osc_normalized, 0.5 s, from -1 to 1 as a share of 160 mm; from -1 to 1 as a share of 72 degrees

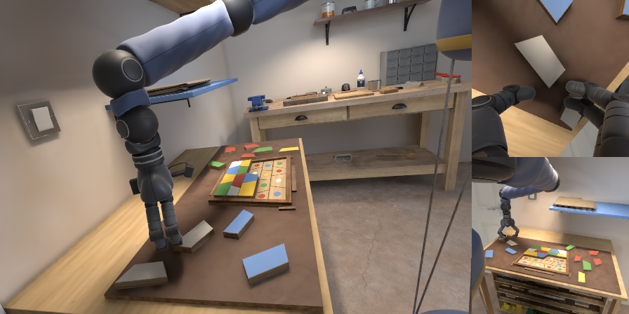R 865 -84 59, -1 0 -100, -13 99 0, 49, tips 0 -37 159, 15 35 160, -15 35 160. Base. Camera 718 419 388, -6 -94 -32, -98 11 -16

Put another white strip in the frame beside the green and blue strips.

[0.294, 0.347, -0.077, 0.006, -0.001, -0.184, 0.35, 0.000, 0.000, 0.000, 0.000, 0.000, 0.000, 0.000, 0.000, 0.000, 0.000, 0.000, 0.000]
